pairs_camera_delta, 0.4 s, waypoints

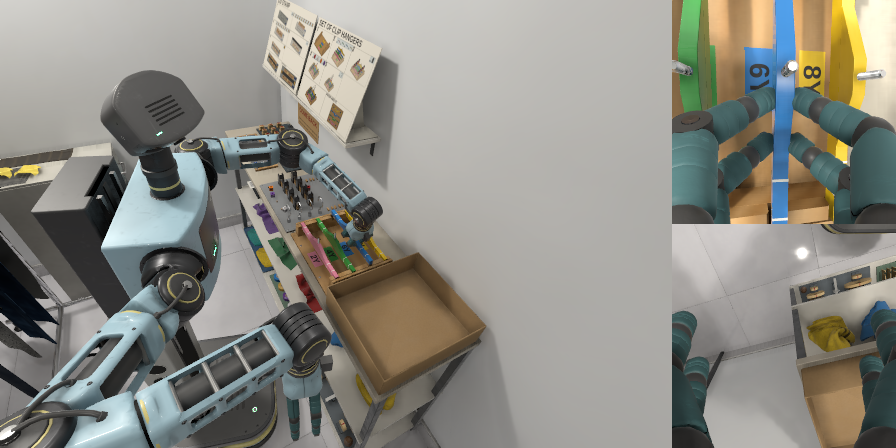R -67 321 622, -7 74 67, -20 -67 71, 112, tips 19 -66 131, 19 66 131, -19 66 131, -19 -66 131. L 68 47 1124, -9 37 93, 88 -41 25, 5, tips 19 10 130, 19 -11 130, -19 -13 130, -19 9 130. Base. Camera 874, 7 -74 -67

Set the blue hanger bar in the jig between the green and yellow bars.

R: position x=+0 y=+0 z=+0 rotation rx=+0.0 ry=+0.0 rz=+0.0 | L: position x=+0 y=+0 z=+2 rotation rx=-1.8 ry=-3.5 rz=+2.6 grip=-5 thumb thumb_x=+0 thumb_y=-22 thumb_z=-12 index index_x=+0 index_y=+34 index_z=-23 middle middle_x=+0 middle_y=+35 middle_z=-24 ring ring_x=+0 ring_y=-31 ring_z=-21 | base forward=+0 left=+0 turn_left=+0.0
